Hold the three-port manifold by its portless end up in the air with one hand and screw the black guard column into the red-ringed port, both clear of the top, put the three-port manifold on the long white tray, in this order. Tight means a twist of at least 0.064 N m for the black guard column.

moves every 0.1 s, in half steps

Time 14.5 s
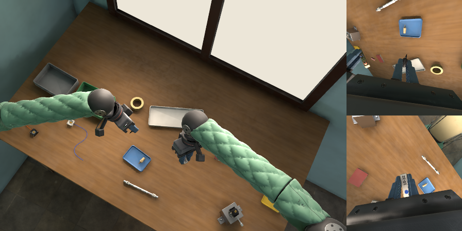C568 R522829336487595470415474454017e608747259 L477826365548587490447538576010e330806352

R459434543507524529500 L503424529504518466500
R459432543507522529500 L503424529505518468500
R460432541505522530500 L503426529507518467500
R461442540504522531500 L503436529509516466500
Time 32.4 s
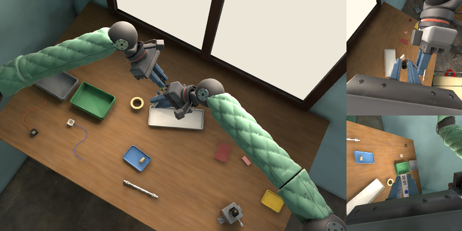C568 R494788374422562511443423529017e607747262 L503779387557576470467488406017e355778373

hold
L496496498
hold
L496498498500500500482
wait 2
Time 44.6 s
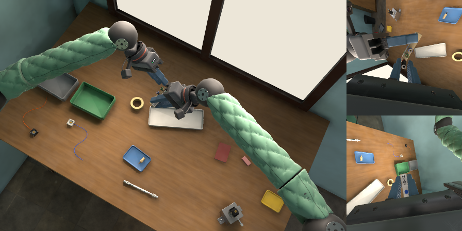C568 R494788373422562511443423530017e607747262 L502779387557576469432565535017e357781372

L498496497436414534500
L496498498436414534500
L496498498436414534500
L497496499436414534500e504494502
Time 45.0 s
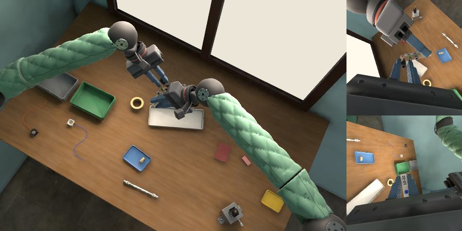C568 R494788373422562511443423530017e607747262 L502779387557576469420543458017e356780372

L497496499436414534500
L497496499436412534500
L498498497441420531500
L498496497463448520500
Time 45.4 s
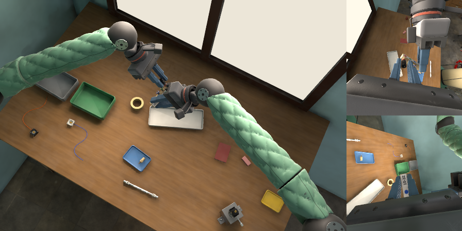C568 R494788373422562511443423530017e607747262 L502779387557576470459495409017e356779373

hold
L497498499498498501500
L497498499
hold
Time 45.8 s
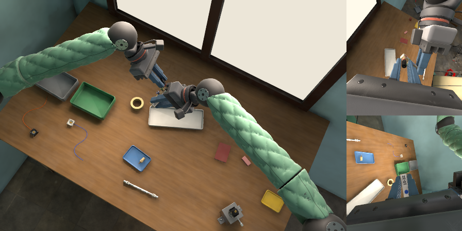C568 R494788373422562511443423530017e607747262 L502779387557576470467488406017e356779373

L499498498
L501500497500500500482
hold
hold
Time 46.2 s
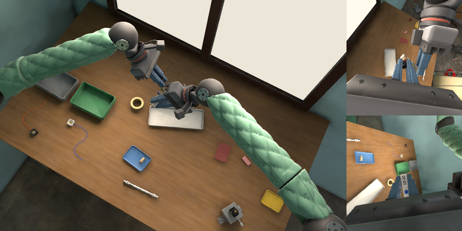C568 R494788373422562511443423530017e607747262 L503779387557576470467487406011e356779373

L497498499
L497498499505506497500
L497498499526536485500
L496498498551568472500
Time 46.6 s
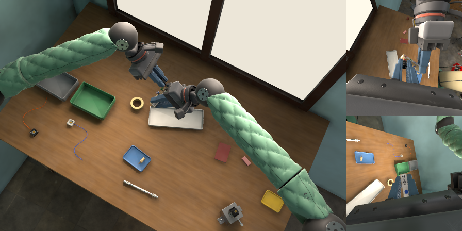C568 R494788373422562511443423530017e607747262 L503779387557576470450503413010e356779373

L498498497562582467500e512504500
L499496498562584467500
L497496499564586466500
L496498498565588465500
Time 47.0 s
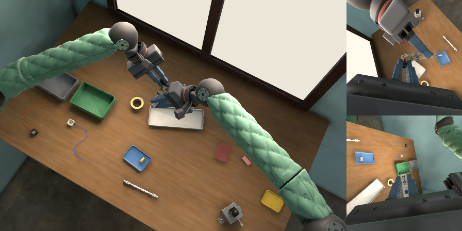C568 R494788373422562511443424530017e607747262 L503779387557576470418549470010e357780372

L496498498564586466500
L496496498566586466500
R497496499 L496498498565586467500e510502501
L496498498564586466500
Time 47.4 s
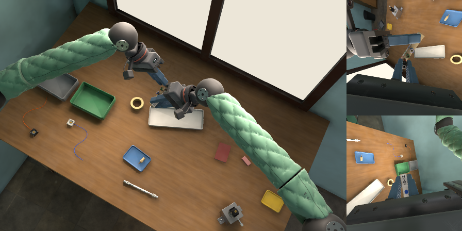C568 R494788373422562510443423530017e607747262 L503779387557577470439564547010e357781372

L497498499564586466500
L497496499565586467500
L496496498565586467500
L498498497565586467500e509502499
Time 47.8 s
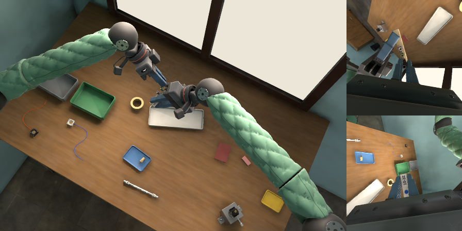C568 R494788373422562510443423530017e606747262 L503779387557576471500536593010e357782372

L496498498564586466500
L496498498564586466500
L497498499566586466500
L497498499565584467500
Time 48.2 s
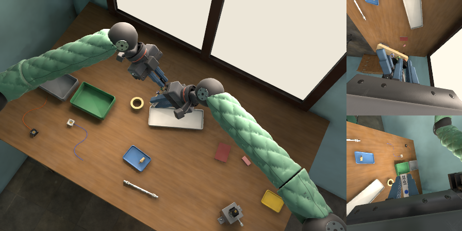C568 R494788374422562510443423530017e606747262 L503779387557576471561484578010e358782371

L497498499565586465500
L497498499564586466500e510502501
L497496499565586467500
L497496499566586466500
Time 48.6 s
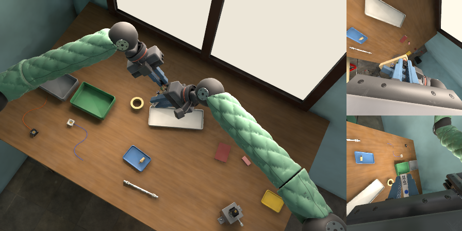C568 R494788374422562511443423530017e606747262 L503779387557576470582443511010e358783371

L496498498565586465500
L497498499564586466500
L497496499565586465500e510500501
L497496499560580468510
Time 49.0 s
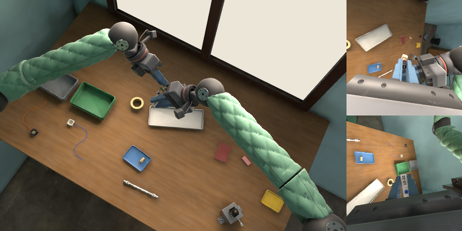C568 R494788374422562511443423530017e606747262 L503779387557576470549439438010e358783371

L496496498539550479507
hold
hold
L499498498497494502500
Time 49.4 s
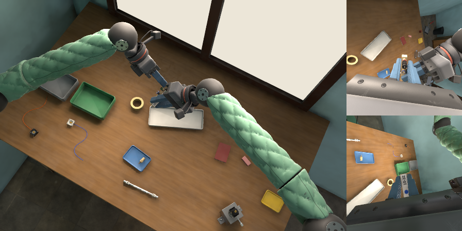C568 R494788373422562511443423530017e607747262 L503779387557576470535444425017e358783371

L499498498473466513500
L497496499450434526500
L497496499438416533500
L496496498436414534500
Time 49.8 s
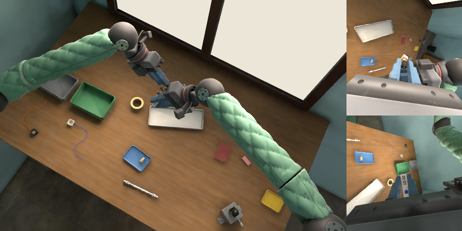C568 R494788374422562511443423530017e607747262 L503779387557576470572436475017e358783371

L498498497434412534500e507496503
L496498498435414533500
L497496499436416534500
L497496499436414534500
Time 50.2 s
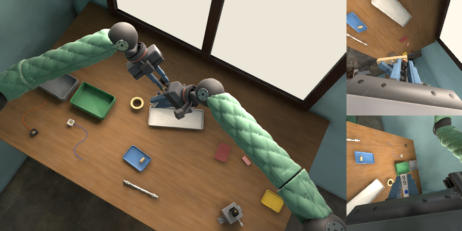C568 R494788373422562511443423530017e607747262 L503779387557576470577462551017e358783371

L497496499436414534500
L496496498434412534500
L496496498435414533500
L496498498436414534500e508496502
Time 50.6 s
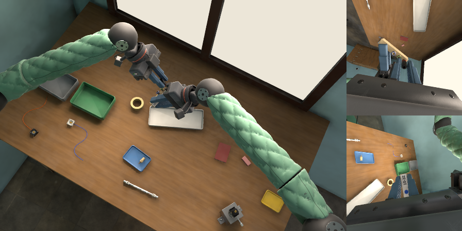C568 R494788374422562511443423530017e607747262 L503779387557576471530514594017e357783371

L497498499436414534500
L497496499435414533500
L496498498435414533500
L496496498435414535500e509494503
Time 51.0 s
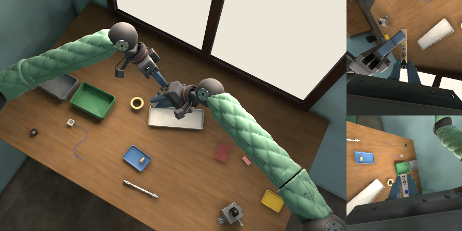C568 R494788374422562511443423530017e607747262 L503779387557577471464555575017e357782372

L497496499436416534500
L497496499435412533500
L498498497435414533500
L496496498434412534500e508496502
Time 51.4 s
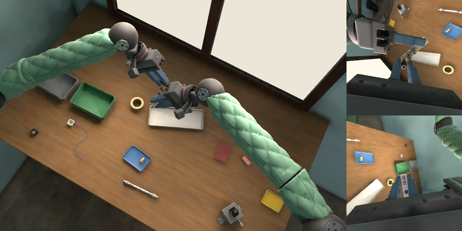C568 R494788374422562511443423530017e607747262 L503779387557577470421561506017e357781372

L496496498435414533500
L496496498436414534500
L498498497434412534500
L499496498435414533500
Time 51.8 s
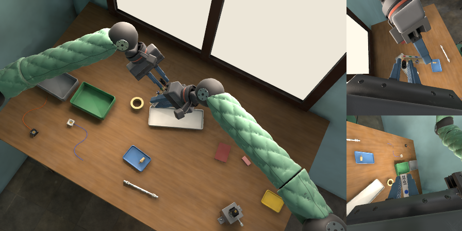C568 R494788374422562511443423530017e607747262 L503779387557576470430526434017e356780372

L497498499435414533500e507494503
L497496499440418532500
L496496498463450520500
L498496497486480507500
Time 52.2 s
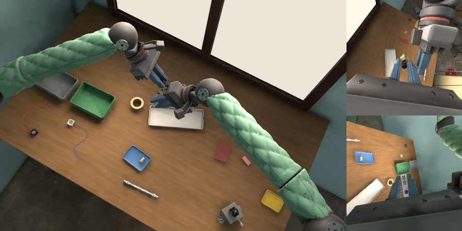C568 R494788374422562511443423530017e607747262 L503779387557576470467488406017e356779373

hold
hold
L496498498500502500482
hold
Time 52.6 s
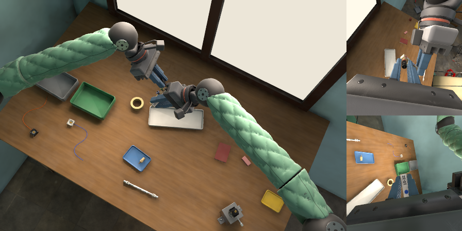C568 R494788373422562511443423530017e607747262 L503779387557576470467487406011e356779373

hold
hold
L499496498505506497500
L499496498526534485500
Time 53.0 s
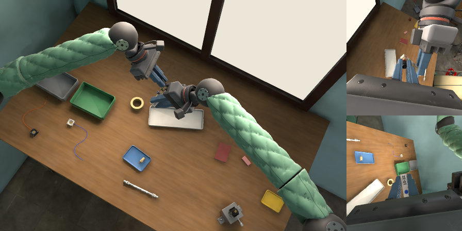C568 R494788374422562511443423530017e607747262 L503779387557576470463491408010e356779373

L497496499552566473500
L496498498562584467500
L496498498564588466500
L497498499565588465500
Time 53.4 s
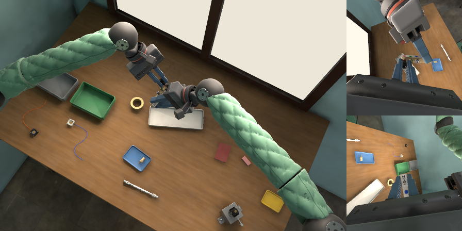C568 R494788373422562511443423530017e607747262 L503779387557576470422539452010e357780372

L497496499565586465500e510502501
L496496498565586465500
L496496498566586466500
L498496497565586467500
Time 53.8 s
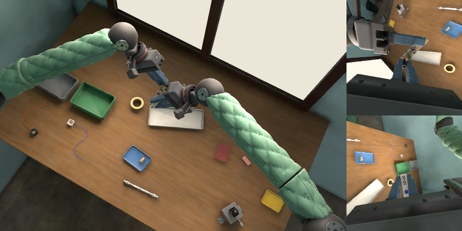C568 R494788373422562511443423529017e607747262 L503779387557577471429564530010e357781372

L499496498564586466500
L496498498564586466500
L496498498564586466500
L496496498564584466500e507502500
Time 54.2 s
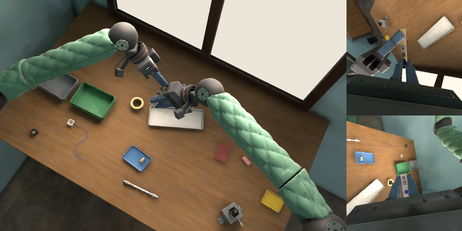C568 R494788373422562510443424530017e606747262 L503779387557576470483547587010e357782372

L496496498564584466500
L496496498566586466500
L497498499566588466500
L497498499564586466500
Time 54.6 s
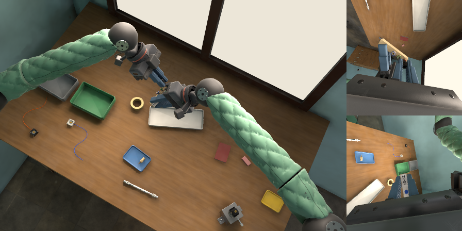C568 R494788374422562510443424530017e607747262 L503779387557576470548498588010e358782372

L497498499565588465500
L497496499565586465500
L496496498565586465500e507500500
L496496498565586465500
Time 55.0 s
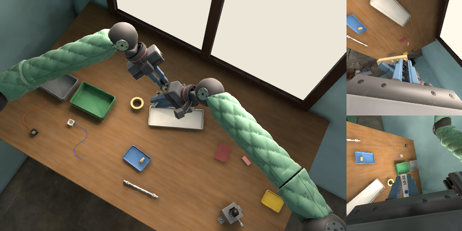C568 R494788374422562510443424530017e606747262 L503779387558576470581451531010e358783371

L497496499565586465500
L497498499565588465500
L497498499564586466500
L497496499564584466500
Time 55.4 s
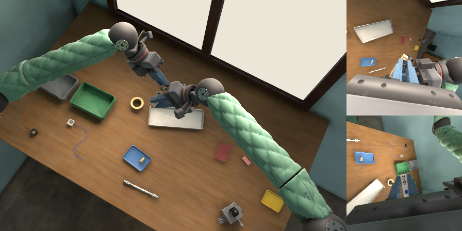C568 R494788374422562511443424530017e607747262 L503779387557576470561436454010e358784371

L497496499562580467510
L496496498539550479507
hold
hold
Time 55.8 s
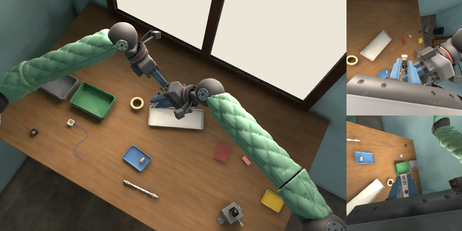C568 R494788373422562511443423530017e607747262 L503779387558576470535444425017e358784371

L497496499494494502500
L497496499473466513500e507496503
L499498498450434526500
L499496498438416533500
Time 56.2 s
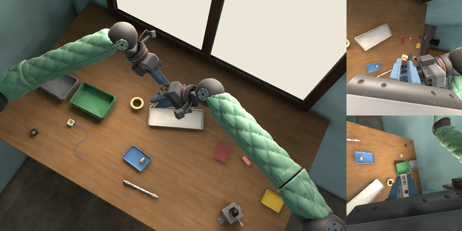C568 R494788374422562511443423530017e607747262 L503779387558576470562435456017e358783371

L496496498435414535500
L496496498436414534500
L496498498434412534500
L497498499434412534500e507496503
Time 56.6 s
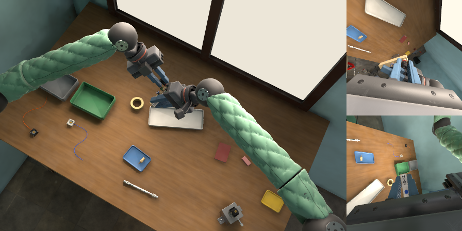C568 R494788373422562511443423530017e607747262 L503779387558576470581451534017e358784371

L497496499435414535500
L497496499435414535500
L496498498435414533500
L496496498435414533500
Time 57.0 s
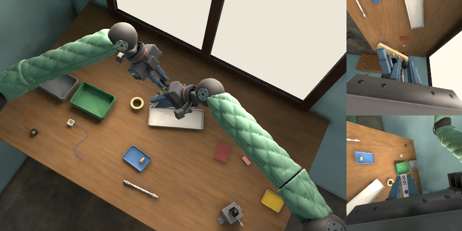C568 R494788374422562511443423530017e607747262 L503779387558576470546500589017e357783371

L496496498436416534500
L497496499435414535500
L497498499436416534500e508494502
L499498498435414533500
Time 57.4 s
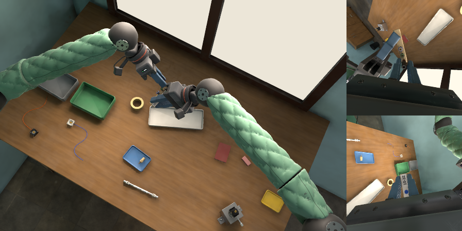C568 R494788374422562511443423530017e607747262 L503779388557576470480548585017e357782372

L496496498435414533500
L496496498436414534500
L497496499435414535500
L498498497435416533500e507496503
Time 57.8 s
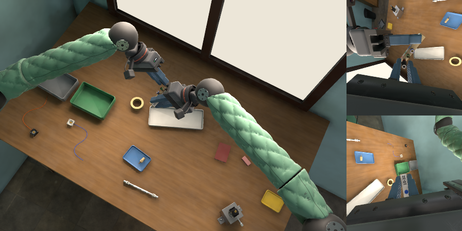C568 R494788374422562511443423530017e607747262 L503779387557577470428564526017e357781372

L496498498435414533500
L496494498436412534500
L497496499436414534500
L499496498434414534500
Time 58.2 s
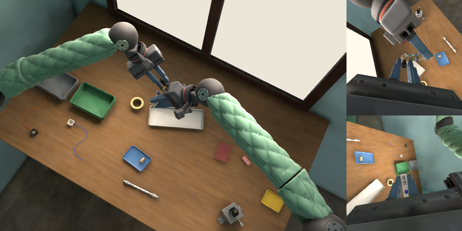C568 R494788373422562511443423530017e607747262 L503779387557577470422538449017e357780372

L496498498435414533500
L496498498435414533500e504496502
L496496498440420532500
L497496499463450520500
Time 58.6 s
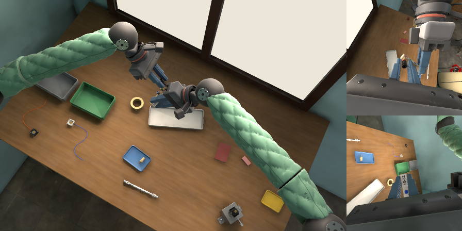C568 R494788374422562511443423530017e607747262 L503779387557576470464490407017e356779373

L499496498486480507500
hold
hold
L498498497
L497498495500500500482
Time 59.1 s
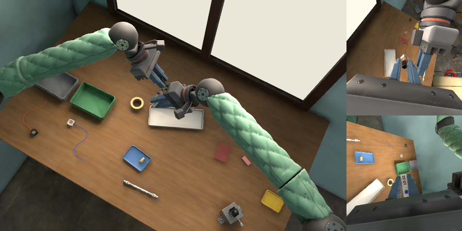C568 R494788374422562511443423530017e607747262 L503779387557576470467487406017e356779373

hold
hold
hold
L498496497505506497500
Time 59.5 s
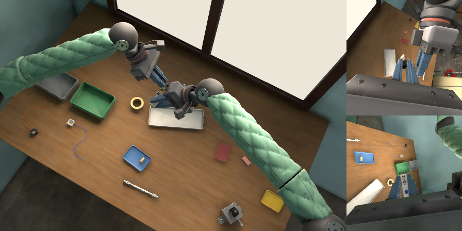C568 R494788373422562511443423530017e607747262 L503779387557576470467488406010e356779373

L496496498526534485500
L496496498547564474500
L496498498560580468500
L499498498560582468500
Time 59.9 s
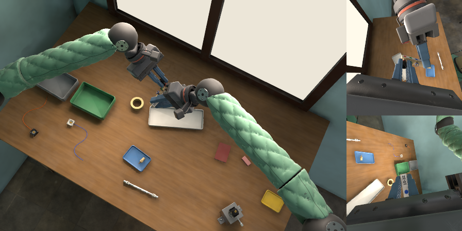C568 R494788373422562511443423529017e607747262 L503779387558576470430527434010e356780372

L498496497560582468500
L498496497560580468500e509504499
L496496498562582467500
L496496498562584467500
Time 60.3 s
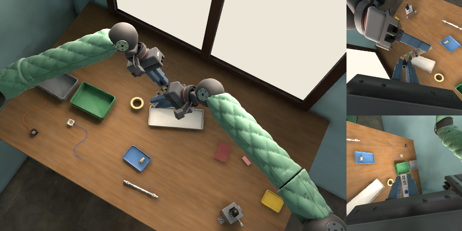C568 R494788373422562511443423529017e607747262 L503779387557576470421561503010e357780372

L496496498560582468500
L496496498559580466500
L496496498559582466500
L496496498562584467500e512502500
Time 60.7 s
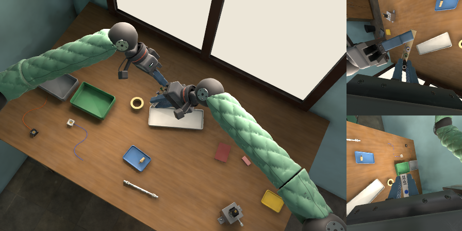C568 R494788373422562511443424530017e607747262 L503779387558576470459559569010e357782372

L498496497562584467500
L496496498562582467500
L496498498562582467500
L496496498562584467500
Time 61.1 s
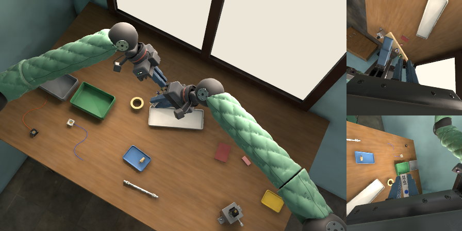C568 R494788373422562511443424530017e607747262 L503779387557576470521521595010e358783371

L496496498562584467500
L496496498562584467500e510502501
L496496498562584467500
L496496498559582466500
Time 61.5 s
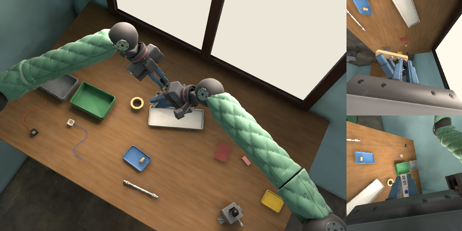C568 R494788373422562511443423530017e607747262 L503779387557576470572471563010e358783371

L496496498559582466500
L496496498560582468500
L496496498562584467500e510500501
L496496498562584467500
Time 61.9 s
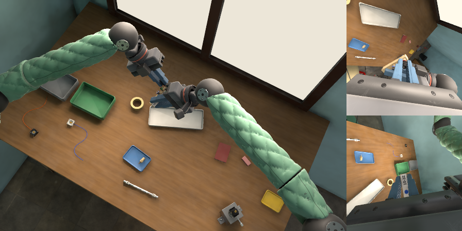C568 R494788374422562511443423529017e607747262 L503779387557576469579439493011e358784371

L496496498562580467500
L496496498557576467500
L497498499537550480500
L497498499514518493500
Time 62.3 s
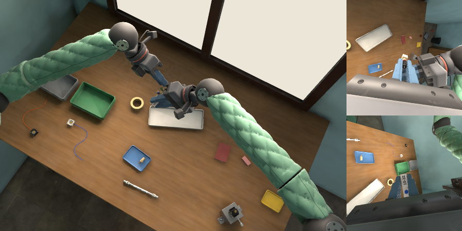C568 R494788374422562511443423530017e607747262 L503779387557576470553438443011e359784371

hold
hold
L497496499520526490500
L497496499536550479500
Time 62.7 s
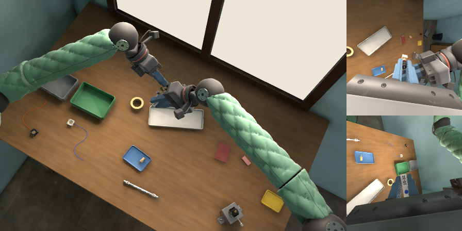C568 R494788374422562511443423530017e607747262 L503779387557576470542441431011e359784371

L496496498528538484500
hold
L496496498502502499500
hold
L498496497500500500511
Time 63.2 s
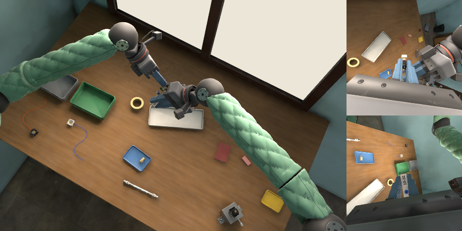C568 R494788373422562511443423529017e607747262 L503779387557576470531446422010e359784371

hold
hold
hold
L496496501
L487484506496496501500
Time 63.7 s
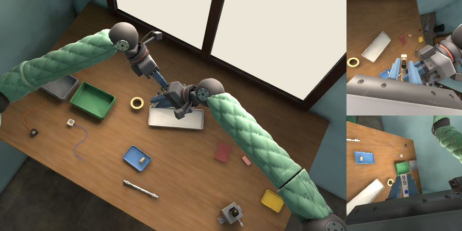C568 R494788374422562511443423530017e607747262 L503779387557576470531446422021e359784371

L475468509492490503503
R497502499497502499500 L460452516489484505500e482474509
R499510503492506498500 L445444519486480507509
R504526507484512498500 L424452519482476509500
